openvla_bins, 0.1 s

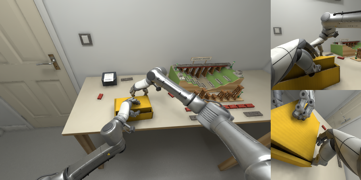R 28 43 813, -1 64 77, -100 -1 0, 59, tips 13 14 134, 25 89 135, 7 89 135, -11 89 131. L 16 103 677, 59 11 80, 12 97 -22, 32, tips 14 -24 134, 24 -72 135, 7 -73 134, -11 -79 132. Base. Camera 1479, 0 -75 -66

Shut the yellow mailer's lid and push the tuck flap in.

128 128 128 128 128 128 143 128 128 128 128 128 128 128 128 128 128 128 128 128 128 128 129 128 127 43 128 128 128 128 128 128 128 128 128 128 128 128 128 128 128
